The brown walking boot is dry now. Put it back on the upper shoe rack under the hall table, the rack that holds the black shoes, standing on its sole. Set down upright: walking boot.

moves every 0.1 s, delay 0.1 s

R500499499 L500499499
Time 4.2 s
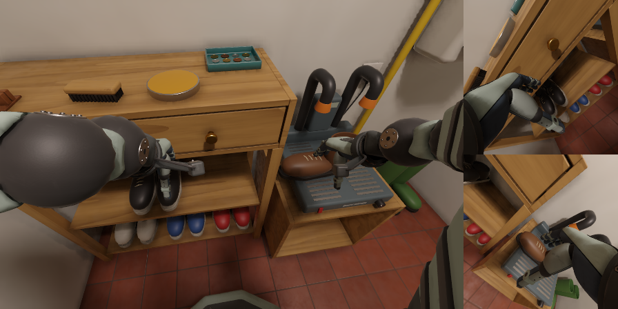C546 R558592327500600501486499599081t513490603i518589604m503590605r489590602e531505259 L468581315500600501513501401081t513510603i518411604m503411605r489410602e417513259

R500500499
Re498499506 L500496499e500497501
Re499495509 L500493499e500493501
Re501491511 L500489500e500489501
Re503489512 L500487499e500487501
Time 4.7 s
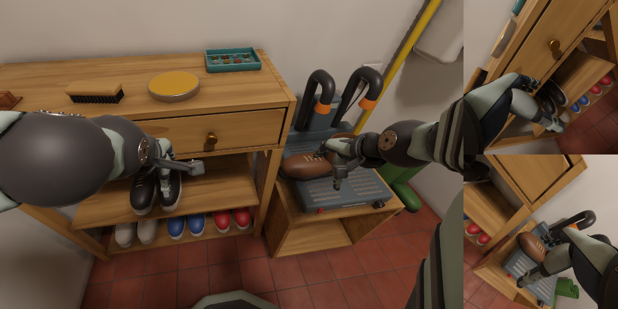C546 R558594327500600501486500599081t513490603i518589604m503590605r489590602e530505261 L468581315500600501513501401081t513510603i518411604m503411605r489410602e417513259

Re504487514 L500484499e500484501
Re505485516 L500481499e500482501
Re506484519 L500479500e500480501
Re506484520 L500478499e500479501
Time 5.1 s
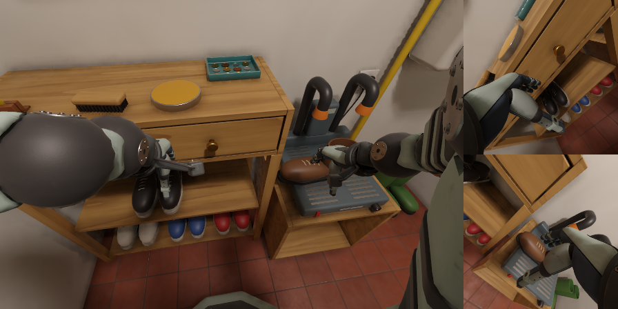C546 R558601327500600501486500599081t513490603i518589604m503590605r489590602e532506267 L467580315500600501513501401081t513510603i518411604m503411605r489410602e417512259

Re506485521 L500478499e500478501
Re507485521 L500478499e501478501
Re507486521 L500479499e501479501
Re507488520 L501480499e500481501
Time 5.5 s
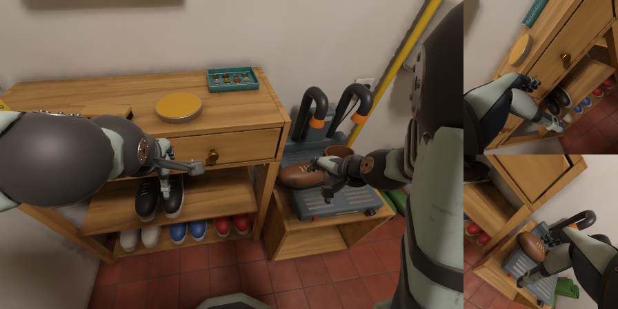C546 R558610327500600500486500599081t513490603i518589604m503590605r489590602e535509276 L467581315500600501513501401081t513510603i518411604m503411605r489410602e417512259

Re506490518 L500482499e500482501
R501499498e505492515 L500484499e500484501
Re504494513 L500486499e500487501
R500499499e503495509 L500489499e500490501
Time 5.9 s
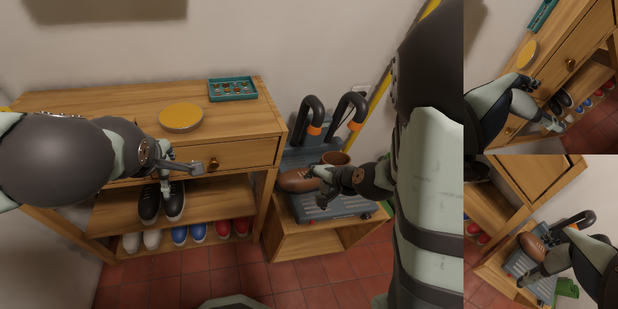C546 R558618327500600500486500599081t513490603i518589604m503590605r489590602e538512282 L468581315500600501513501401081t513510603i518411604m503411605r489410602e417513259

Re502497506 L500493499e500494501
hold
hold
hold
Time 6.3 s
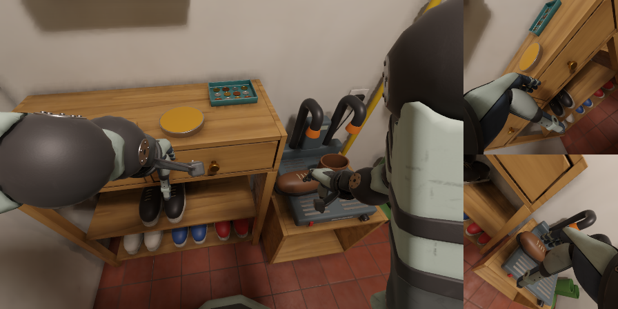C546 R558620327500600500486500599081t513490603i518589604m503590605r489590602e539513283 L468581315500600501513501401081t513510603i518411604m503411605r489410602e417513259

hold
Rt500499500i500501500
Rt500495498i500506497m500503498r500501499
Rt500488493i500514492m500510494r500507496
Rt499483490i500518489m500513492r500511494
Rt499484489i500518487m500514491r500517489 L500499499
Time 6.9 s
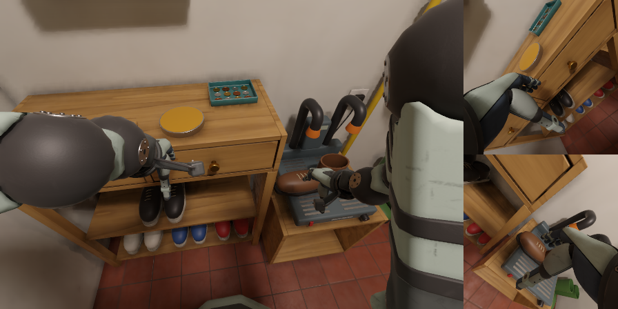C546 R558620327500600501486499599081t513483600i518595602m503595602r489593600e538513283 L468581315500600501513501401081t513510603i518411604m503411605r489410602e417513259

R500499499t500490492m500513491
Rt501495495i500506493m500509493
Rt501498497r500505495
hold
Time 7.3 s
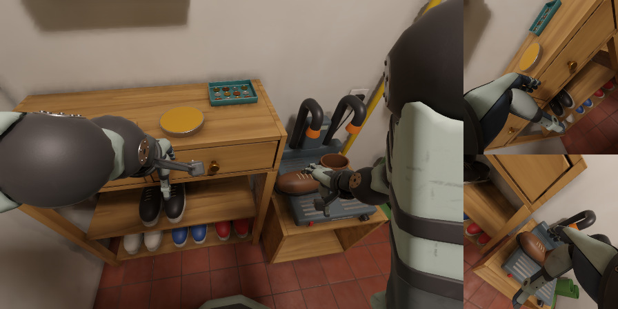C546 R558620327500600501486499599081t512469590i518610590m503610592r489608590e539513283 L468581315500600501513501401081t513510603i518411604m503411605r489410602e417513259

R504500503501500501500t500501500i500499501m500499501r500501499
R512502511503500502500
R522504521504499504500t500502503i500497503m500497503r500497503
R530506529506499506500t500502502i500498501m500499500
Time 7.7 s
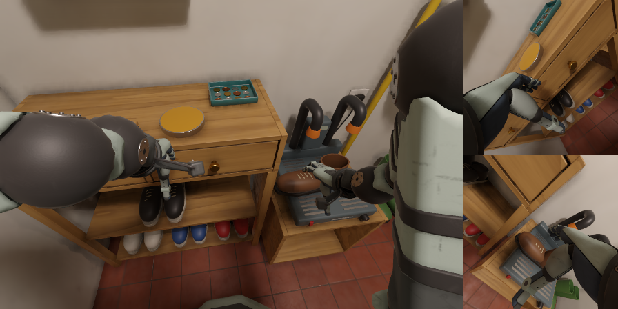C546 R561620330498600503486497599081t513470590i518609591m503609592r489610589e547515287 L468581315500600501513501401081t513510603i518411604m503411605r489410602e417513259

R535506533507499507500t500510507i500493504m500496502r500495504
R536507533508499507500t500501501i500497502m500497502r500498501
R535507533508499507500t500502502i500496503m500496504r500496503
R535507534507499507500t500499500i500498502m500496503
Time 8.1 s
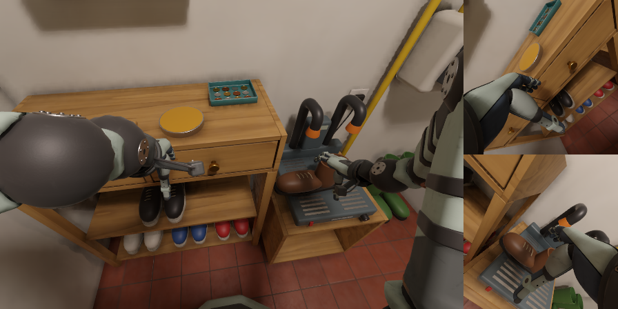C546 R575623344488598513485486598081t513475594i518604594m503606594r489605592e569523293 L467581315500600501513501401081t513510603i518411604m503411605r489410602e417513259

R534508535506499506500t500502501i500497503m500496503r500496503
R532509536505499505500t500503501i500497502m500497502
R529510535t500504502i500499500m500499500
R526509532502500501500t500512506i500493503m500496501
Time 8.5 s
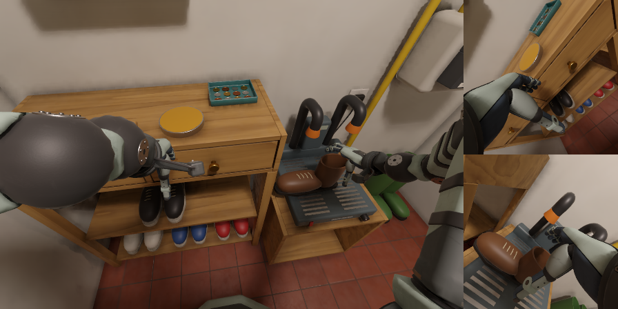C546 R588627359480596520485477596081t513476595i517601597m503602598r489602595e583535297 L467581315500600501513501401081t513510603i518411604m503411605r489410602e416513259

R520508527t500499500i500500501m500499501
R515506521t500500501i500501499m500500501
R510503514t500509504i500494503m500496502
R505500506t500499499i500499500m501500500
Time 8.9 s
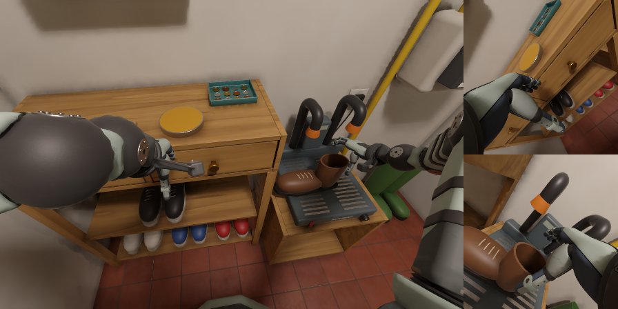C546 R597630370479596521485476596081t513479598i517600597m503601599r489601595e588543299 L467581315500600501513501401081t513510603i518411604m503411605r489410602e416513259

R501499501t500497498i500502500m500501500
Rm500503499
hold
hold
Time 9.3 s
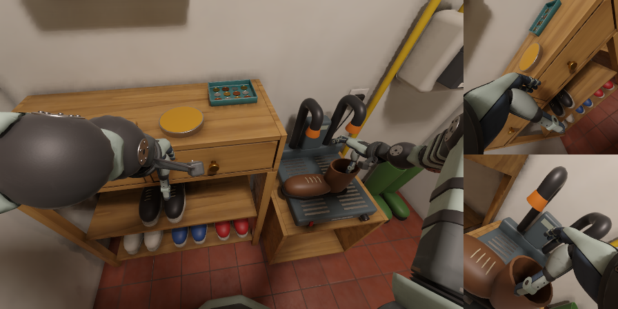C546 R598630371479596521486476596081t513479597i518601598m503601599r489601595e588544300 L467581315500600501513501401081t513510603i518411604m503411605r489410602e416513259

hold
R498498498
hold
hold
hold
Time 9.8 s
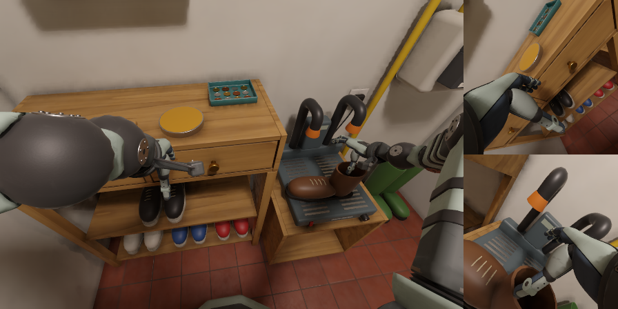C546 R597630371480596521486476596081t513478597i518601598m503601598r489601595e588543300 L467581315500600501513501401081t513510603i518411604m503411605r489410602e416513259

R504499494500502500500
R510500488500504500500
R515500482500506500500
R517501480500506500500t500501500i500499500m500499500r500499501
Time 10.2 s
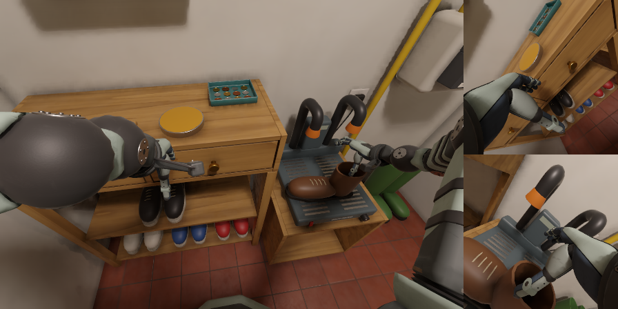C546 R601631366480596522491476597081t513478597i518601598m503601598r489601595e589542298 L467581315500600501513501401081t513510603i518411604m503411605r489410602e416513259

R516504481500506500500
R513509484500506500500t500501501i500497501m500498501
R506516492t500503502m500499500r500498502
R499521500t500511505i500493503m500497501r500496502
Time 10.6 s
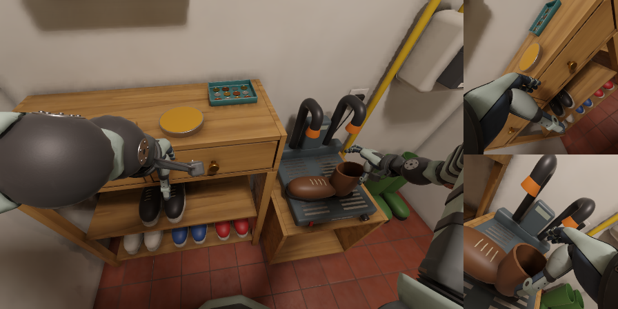C546 R606635361482596523498476597081t513479598i517598598m503600599r490600596e592543296 L467580315500600501513501401081t513510603i518411604m503411605r489410602e416513259

R496522504t500502501i500499501m500498501r500497502
R495519505t500503501m500500501r500497502
R496515503t500512504i500494502m500497501
R497511502t500498500i500499501m500499502
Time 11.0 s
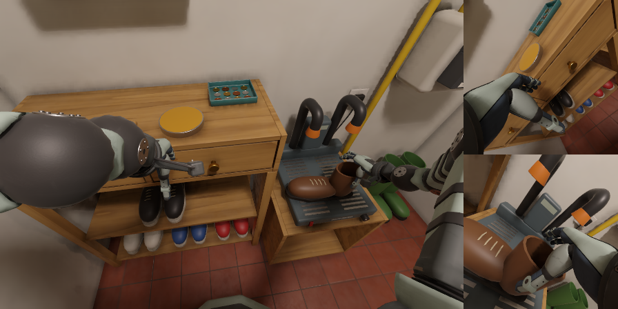C546 R605643363482596523498476597081t513486600i517596600m503598600r490597599e593550299 L467581315500600501513501401081t513510603i518411604m503411605r489410602e416513259

Rt500502501i500498501m500499501
Rt500516503i500491503m500494502
Rt500497499i500502499m500499500
Rt500507501i500496501m500496501r500496502
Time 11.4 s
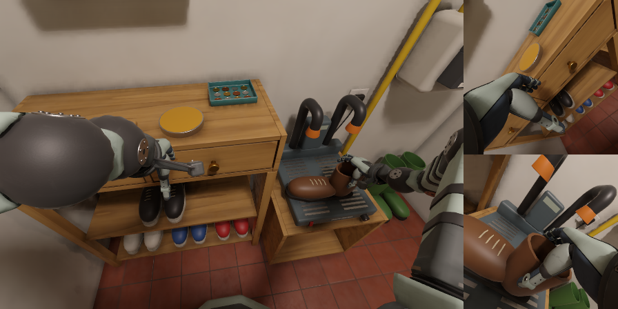C546 R605645363482596523498476597081t513496604i517589603m504593602r490596599e593551299 L467581315500600501513501401081t513510603i518411604m503411605r489410602e416513259

Rt500490497i500506498m500502500r500498501
Rt500498500i500500501m500498502r500495503
Rt500500501i500497503m500495503r500493502
Rt500506502i500492504m500491503r500490502
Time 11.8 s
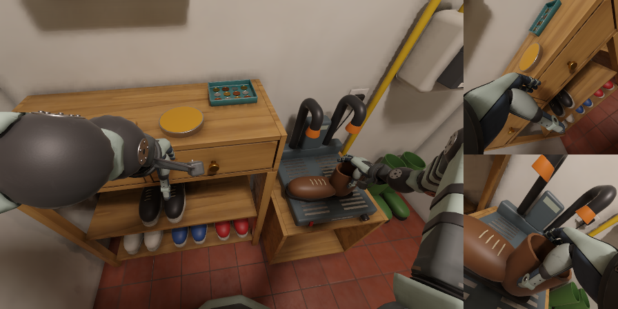C546 R605645363482596523498476597081t512489603i517593602m504593603r490591602e593551299 L467580315500600501513501401081t513510603i518411604m503411605r489410602e416513259

Rt500508502i500489503m500489502r500489500
Rt500507501i500489501m500490501r500489500
Ri500503499m500490500r500489500
Rt500502500m500490500r500502500
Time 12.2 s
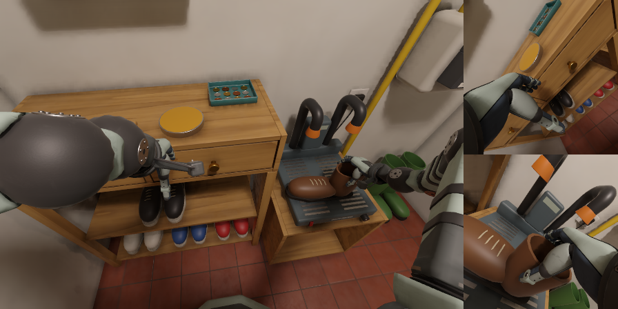C546 R605644363482596523498476597071t513498604i517582605m504580605r490580602e593551299 L467581315500600501513501401081t513510603i518411604m503411605r489410602e416513259

R500500498t500504500i500508499m500494500
Rt500510501i500491502m500498500r500498500
Rt501529499i500478503m500493500
Rt502544493i499469502m500486499r500493501
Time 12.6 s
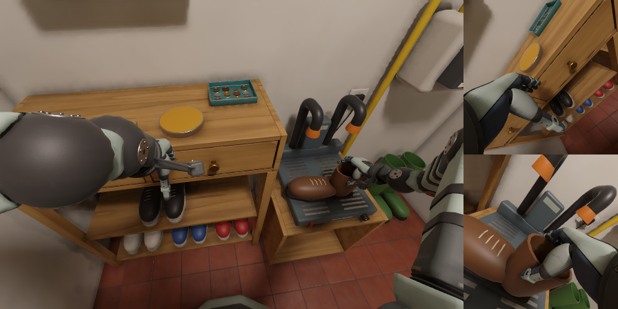C546 R605645363482596523498476597067t513501605i518582606m504579605r489581602e593551299 L467581315500600501513501401081t513510603i518411604m503411605r489410602e416513259

Rt503548489i499474500m500483498r500491501
Rt503548488m500482497
Ri499480499
hold
Rt502549487r501493500
R500500500501501500500
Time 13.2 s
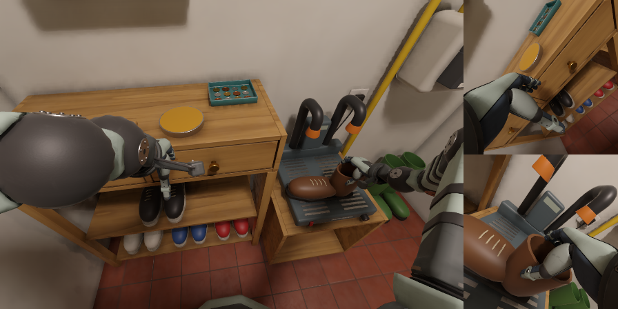C546 R605645363482596522498477597061t514502605i517575606m504577605r489579602e593551300 L468581315500600501513501401081t513510603i518411604m503411605r489410602e417513259

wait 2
R500494499
R501487498
R501478498i500483500r501492500
R501472497
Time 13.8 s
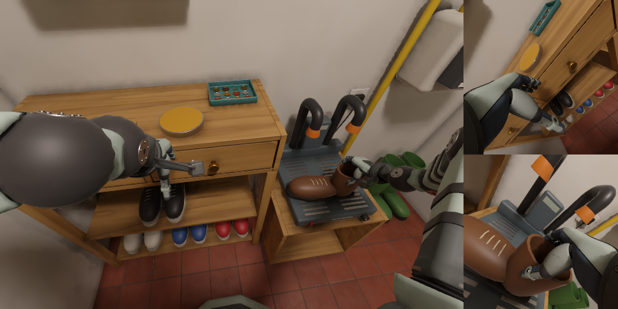C546 R605642362482596523498477597061t513502605i517575606m503577605r489579602e592547298 L467581315500600501513501401081t513510603i518411604m503411605r489410602e416513259

R501470497
R501475497r502491501
R500485498
hold
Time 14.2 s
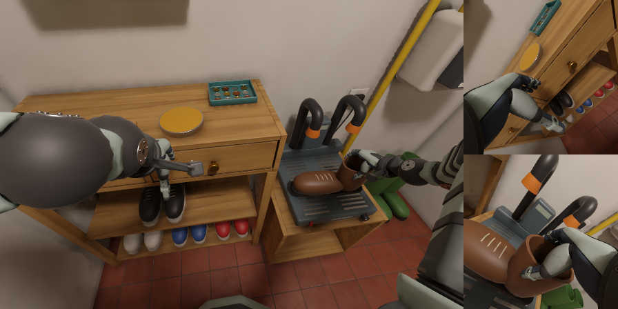C546 R606633362483596523498476597061t512502605i518575606m503577605r489580602e591541296 L467580315500600501513501401081t513510603i518411604m503411605r489410602e416513259

R499497499
hold
R499497497
R498496488500499501500
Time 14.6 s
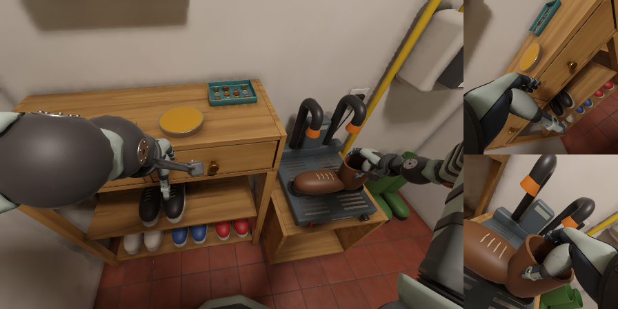C546 R606632361482596523498476597061t513502605i518575606m503577605r489580602e591541296 L467580315500600501513501401081t513510603i518411604m503411605r489410602e416513259

R496496476499499502500
R492496462498498503500
R487496455498497503500e500489493
R475498457498497503500e494488496
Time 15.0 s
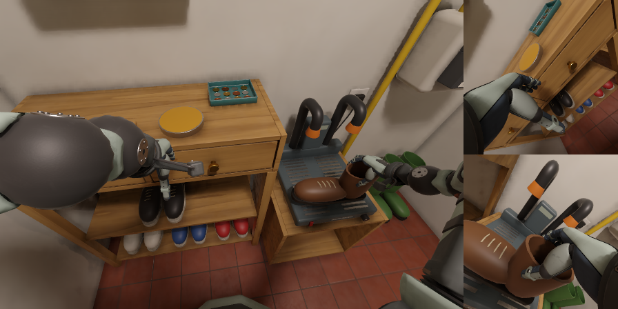C546 R602632348479596521496478597061t512502605i518575606m503577605r489580602e591537292 L467581315500600501513501401081t513510603i518411604m503411605r489410602e416513259

R462499465497497503500e488488500
R450500476e483488503
R445500484498498502500
R443501489
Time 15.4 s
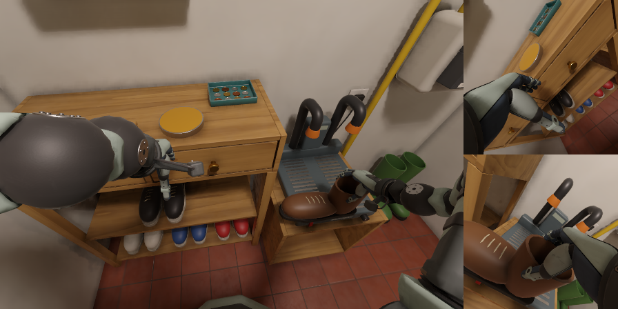C546 R584633337477596517493481598061t512502605i518575606m503577605r489580602e585532294 L467581315500600501513501401081t513510603i518411604m503411605r489410602e416513259

R443501490499498502500
R443501490499498502500
R443501490498499502500
R443502490498499502500
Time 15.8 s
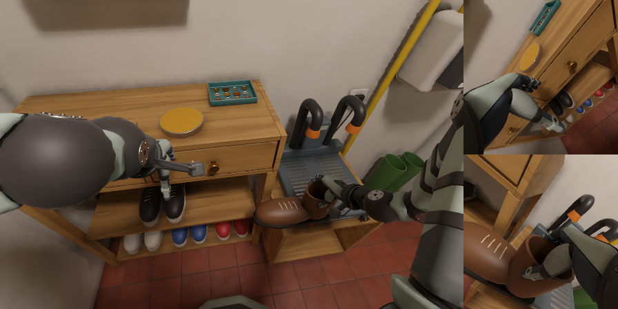C546 R560635334475596515492482598061t512502605i518575606m503577605r489580602e574530298 L467581315500600501513501401081t513510603i518411604m503411605r489410602e416513259

R444504491
R446511491499499502500e456512517
R448519492e450519520
R451526492e445525518
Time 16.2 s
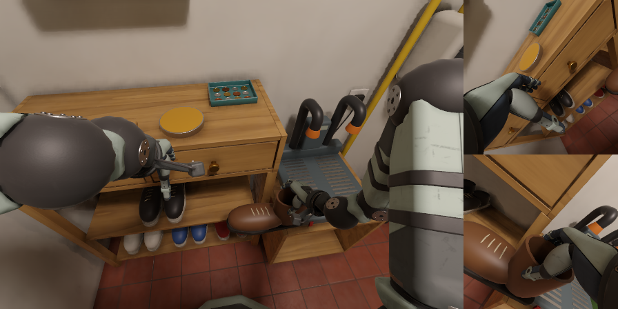C546 R538640331473595513491484598061t512502605i518575606m503577605r489580602e556534305 L468581315500600501513501401081t513510603i518411604m503411605r489410602e417513259

R454529494e439526512
R457530493500499500500e436524503
R459528494e441520495
R459528498t505548487i498483500m501484498e461520496
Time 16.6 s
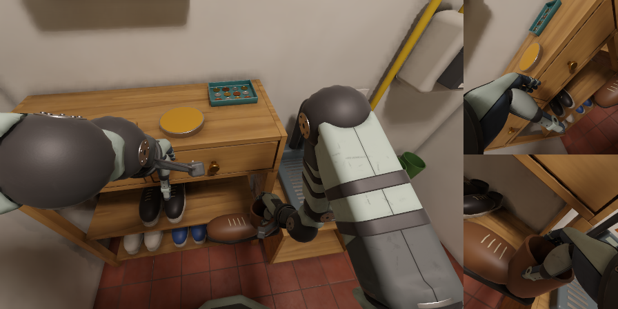C546 R519654329474596513489484598061t512502605i518575606m503577605r489580602e531545308 L468581315500600501513501401081t513510603i518411604m503411605r489410602e417513259

R459528505500500501500e488525505
R463525520e505526511
R472520536500501501500e513524512
R480515547e511520509
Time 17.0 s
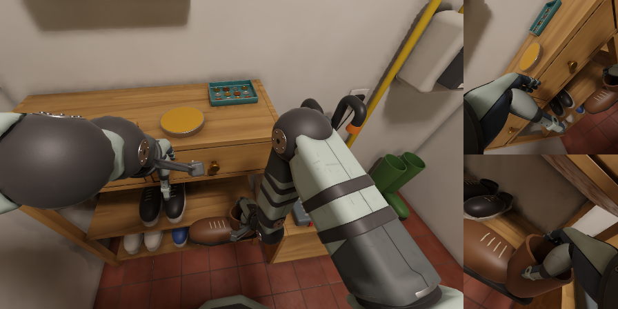C546 R504665337473595513490484598061t514502605i518575606m504577605r489579602e529555311 L468581315500600501513501401081t513510603i518411604m503411605r489410602e417513259

R485512551e505517506
R489509550e502518505
R492507547
R494507540
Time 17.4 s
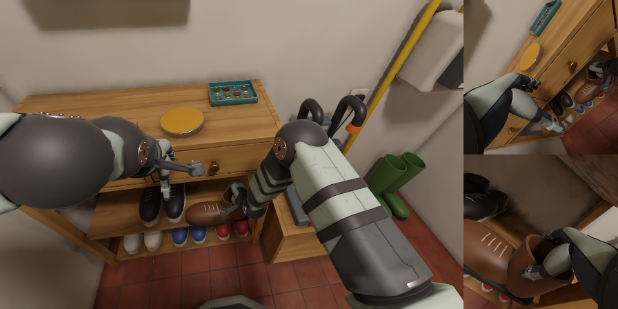C546 R499670358473595513490484598061t514502605i518575606m504577605r489579602e531562313 L468581315500600501513501401081t513510603i518411604m503411605r489410602e417513259

R496506531
R498506519
R500506507
R500507500
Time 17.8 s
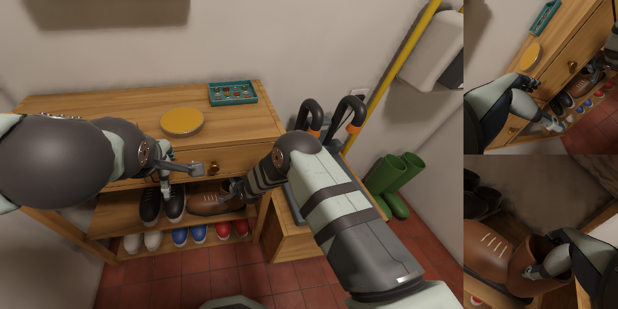C546 R498674367473595513490484598061t514502605i518575606m504577605r489579602e531569314 L468581314500600501513501401081t513510603i518411604m503411605r489410602e417513259

R500507499
R500504500t502548487
hold
hold
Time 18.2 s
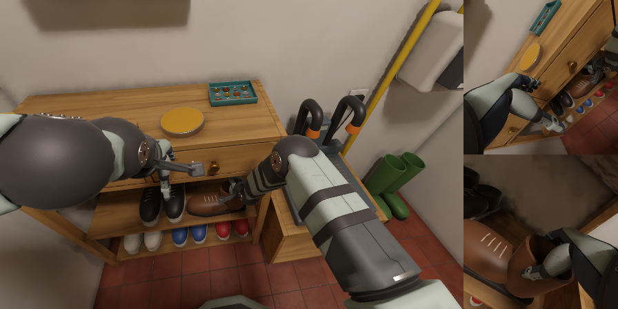C546 R498675368473595514490483598061t513502605i518575606m504576605r489579602e531571315 L468581315500600501513501401081t513510603i518411604m503411605r489410602e417513259

R500498500
hold
R500499500
hold
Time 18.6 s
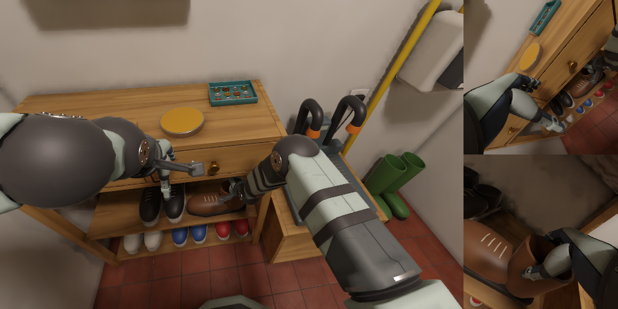C546 R498675367473595513490484598061t513502605i517575606m504576605r489579602e531570314 L468581315500600501513501401081t513510603i518411604m503411605r489410602e417513259

hold
R500498499
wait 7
R500499499500500500500t501537494i499487500m500488499r502493500
Rt500513500i499496500m500496500r501498500
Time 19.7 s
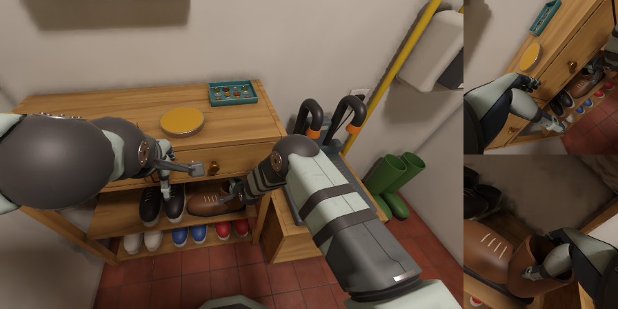C546 R498675367473595513490484598061t513502605i517575606m504577605r489579602e531570314 L468581315500600501513501401081t513510603i518411604m503411605r489410602e417513259

Rt500499500i500501500m500501500r500501500
hold
Ri500501500m500501500r500501500
Rt500501500i500501500m500501500r500501500
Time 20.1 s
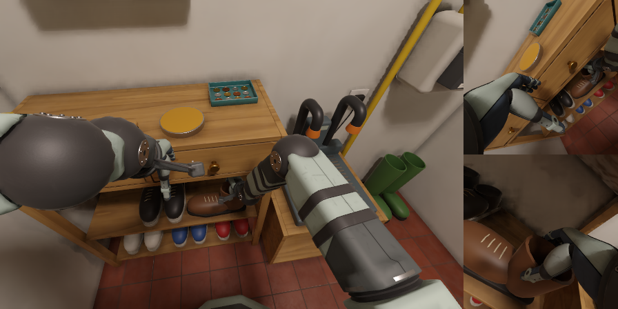C546 R497675367473595513490484598066t512499604i517576606m503577605r489580602e531570314 L468581315500600501513501401081t513510603i518411604m503411605r489410602e417513259

Rt500499500i500503500m500503500r500503500
Rt500495500i500507500m500508500r500507500
R501499500t500490498i500509499m500511500r500508499
Rt500486496i500512496m500512498r500511497
Rt501487495i500510497m500509498
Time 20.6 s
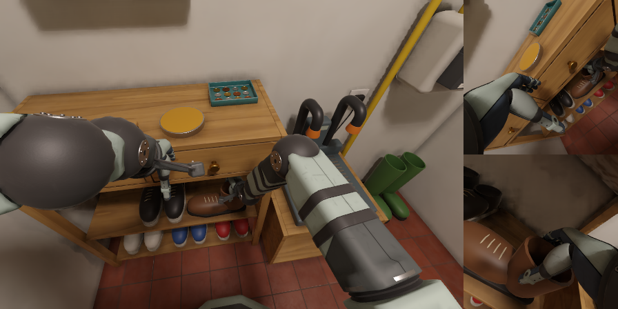C546 R498675367473595513491484598081t512491603i517584605m503587605r489588602e531570314 L468581315500600501513501401081t513510603i518411604m503411605r489410602e417513259

Rt500492496i500507497r500505499
Rt500500499
R502497498t500502500i500502498m500503498r500502499
R504492496t500505502i500501500m500501500r500499500
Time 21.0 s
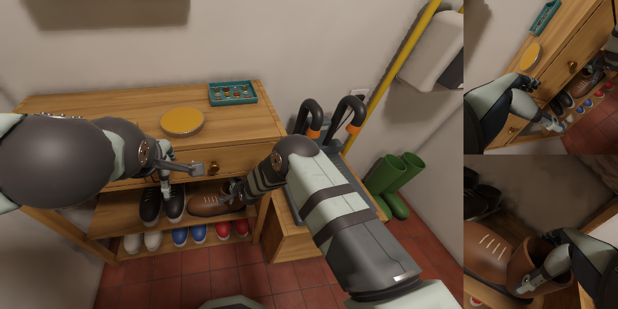C546 R498675367473595513491484598081t513482600i517592602m503593603r489594600e531570314 L468581315500600501513501401081t513510603i518411604m503411605r489410602e417513259

R507483494t501499499i500504498m500503498r500503498
R508475491t500495497i500505497m500505497r500505497
R509476479t499493496i500506496m500506496r500507496
R509483465t499495497
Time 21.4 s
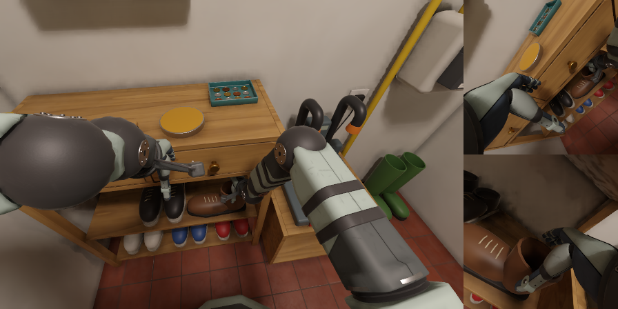C546 R500668364473595513490483598081t513482599i518597600m503597601r489598598e532560313 L468581315500600501513501401081t513510603i518411604m503411605r489410602e417513259

R509491457
R507494454
R507496454
R507497454
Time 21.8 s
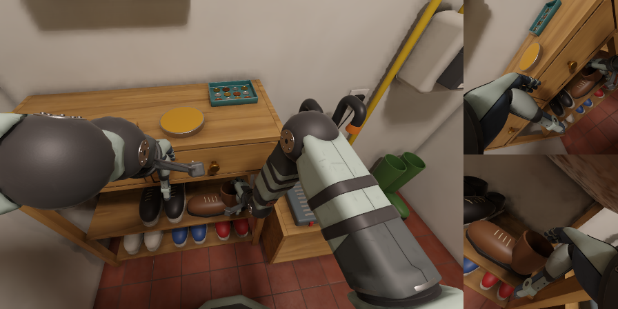C546 R503664346473595513490484598081t513478597i518600598m503601599r489602596e532554312 L468581315500600501513501401081t513510603i518411604m503411605r489410602e417513259

R506497456
R506497459
R505497466
R504498475
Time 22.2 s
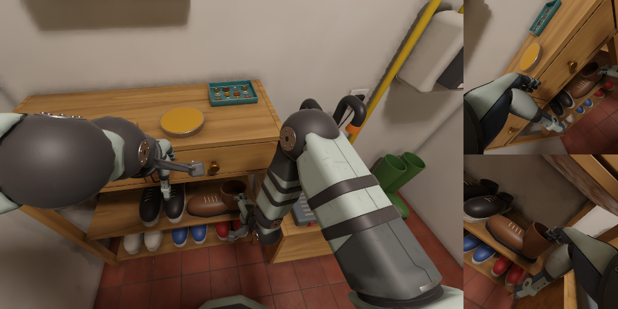C546 R506663329473595513490484598081t512478597i518600598m503601599r489602596e532555312 L468581315500600501513501401081t513510603i518411604m503411605r489410602e417513259

R502499486
hold
hold
hold
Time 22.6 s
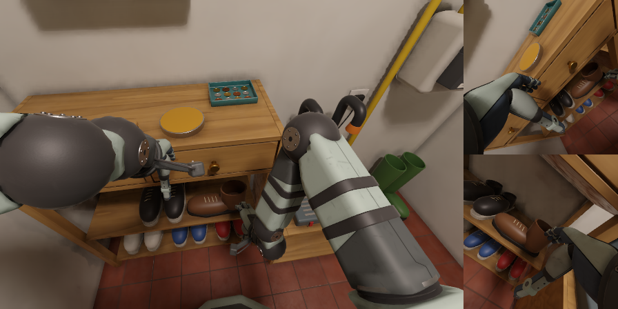C546 R507663324473595513490484598081t512478597i518600598m503601599r489602596e534557313 L468581315500600501513501401081t513510603i518411604m503411605r489410602e417513259

hold
hold
R501500499
hold
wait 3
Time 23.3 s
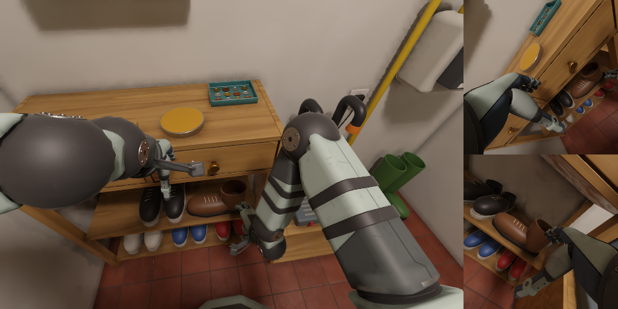C546 R507663324473595513490484598081t512478597i518600598m503601599r489602596e533557313 L468581315500600501513501401081t513510603i518411604m503411605r489410602e417513259

hold
hold
hold
hold
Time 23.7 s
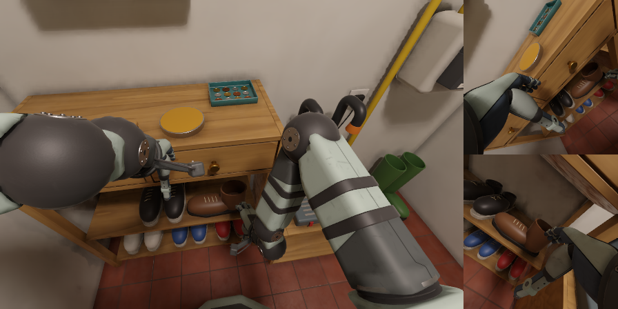C546 R507663324473595513490484598081t512478597i518600598m503601599r489602596e533557313 L468581315500600501513501401081t513510603i518411604m503411605r489410602e417513259

hold
hold
hold
hold
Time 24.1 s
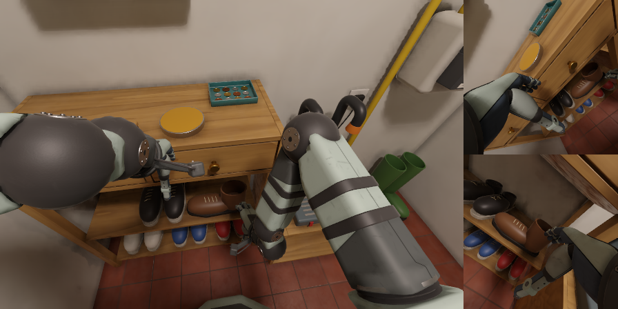C546 R507663324473595513490484598081t512478597i518600598m503601599r489602596e533557313 L468581315500600501513501401081t513510603i518411604m503411605r489410602e417513259

done
